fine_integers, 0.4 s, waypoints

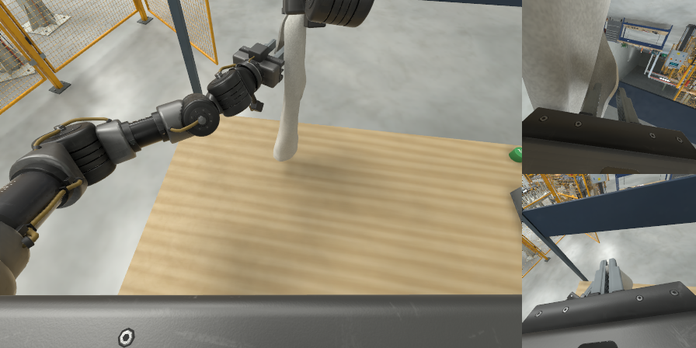R 686 -86 574, 90 9 -42, 10 -100 0, 3. L 723 -45 447, 85 -53 -3, 53 85 0, 28. Base. Head 0 58. Camera 119 0 820, 53 0 -85, 0 -100 0
68631,-8562,57366,-26016,-1285,-16648,312,72304,-4532,44725,4426,15584,-4316,2777,0,0,0,-17,10123

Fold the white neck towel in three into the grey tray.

68619,-8556,57389,-26023,-1259,-16661,159,72370,-4618,44750,4428,15583,-4317,1376,25,0,-4,-17,10118
